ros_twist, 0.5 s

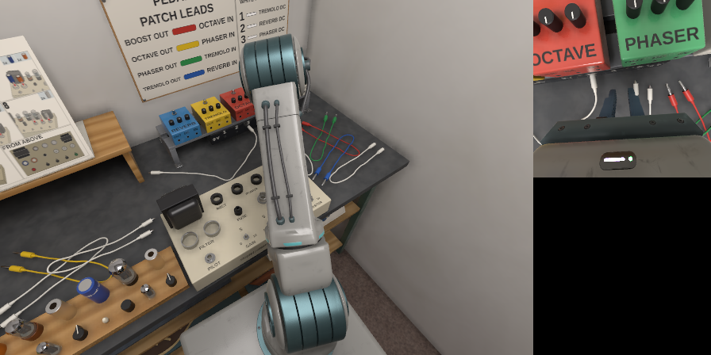R 662 -285 79, 36 0 -93, 0 -100 0, 20. Base. Head -30 50. Camera -10 111 665, 56 -32 -76, -50 -87 0

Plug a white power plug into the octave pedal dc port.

twist: {linear: {x: 0.003, y: -0.059, z: -0.066}, angular: {x: -0.01, y: 0.02, z: -0.04}}
gripper: {position: 0.020}
cmd_vel: {linear: {x: 0.000, y: 0.000}, angular: {z: 0.000}}
head: {pan: 0.00, tilt: 0.00}
